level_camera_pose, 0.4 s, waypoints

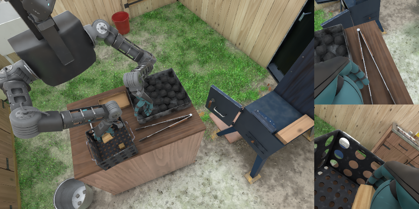R -368 954 399, 0 100 0, -88 0 -48, 48, tips 15 15 124, 21 79 126, 5 77 125, -13 72 122. L -153 858 491, -36 80 -48, -75 -56 -36, 60, tips 15 -9 124, 21 -84 126, 4 -84 126, -12 -85 122. Base. Camera 1870, -7 84 54, 100 8 0
R408739350500600500412500452048t500500500i500500500m500500500r500500500 L462715373464580452425444464060t500500500i500500500m500500500r500500500 B500500500

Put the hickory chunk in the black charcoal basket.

R408756350501600500412501452034t501521496i500487498m500492498 L463714374464579450429442460060
